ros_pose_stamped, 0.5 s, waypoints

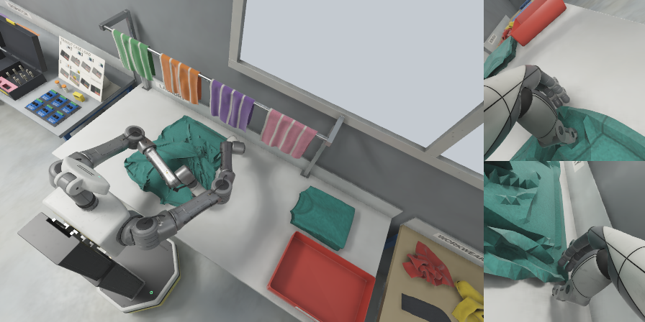R 880 -189 26, 33 -10 -94, 50 86 8, 34, tips 14 26 134, 25 76 136, 6 76 135, -11 76 132. L 441 -236 25, 0 0 -100, 0 100 0, 46, tips 14 -20 134, 25 -82 135, 6 -82 135, -11 -82 131. Base. Camera -33 -627 1461, 50 20 -84, 52 -85 11
right_pose: {position: {x: 0.8800, y: -0.1885, z: 0.0261}, orientation: {x: 0.260, y: 0.949, z: -0.007, w: 0.175}}
right_gripper: {position: 0.0339}
right_thumb: {thumb_x: 0.0144, thumb_y: 0.0256, thumb_z: 0.1342}
right_index: {index_x: 0.0247, index_y: 0.0758, index_z: 0.1357}
right_middle: {middle_x: 0.0064, middle_y: 0.0756, middle_z: 0.1355}
right_ring: {ring_x: -0.0112, ring_y: 0.0761, ring_z: 0.1315}
left_pose: {position: {x: 0.4414, y: -0.2357, z: 0.0253}, orientation: {x: -0.001, y: 1.000, z: -0.002, w: 0.001}}
left_gripper: {position: 0.0458}
left_thumb: {thumb_x: 0.0135, thumb_y: -0.0198, thumb_z: 0.1343}
left_index: {index_x: 0.0247, index_y: -0.0818, index_z: 0.1354}
left_middle: {middle_x: 0.0064, middle_y: -0.0818, middle_z: 0.1351}
left_ring: {ring_x: -0.0112, ring_y: -0.0821, ring_z: 0.1314}
base: {forward: 0.0000, left: 0.0000, turn_left: 0.000}

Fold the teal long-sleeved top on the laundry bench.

right_pose: {position: {x: 0.8802, y: -0.1884, z: 0.0197}, orientation: {x: 0.261, y: 0.949, z: -0.007, w: 0.175}}
right_gripper: {position: 0.0345}
right_thumb: {thumb_x: 0.0142, thumb_y: 0.0253, thumb_z: 0.1348}
right_index: {index_x: 0.0247, index_y: 0.0763, index_z: 0.1357}
right_middle: {middle_x: 0.0064, middle_y: 0.0757, middle_z: 0.1358}
right_ring: {ring_x: -0.0113, ring_y: 0.0766, ring_z: 0.1316}
left_pose: {position: {x: 0.4406, y: -0.2356, z: 0.0194}, orientation: {x: 0.000, y: 1.000, z: -0.002, w: 0.002}}
left_gripper: {position: 0.0455}
left_thumb: {thumb_x: 0.0136, thumb_y: -0.0196, thumb_z: 0.1343}
left_index: {index_x: 0.0247, index_y: -0.0821, index_z: 0.1354}
left_middle: {middle_x: 0.0064, middle_y: -0.0817, middle_z: 0.1351}
left_ring: {ring_x: -0.0112, ring_y: -0.0824, ring_z: 0.1313}
base: {forward: 0.0001, left: 0.0000, turn_left: 0.000}
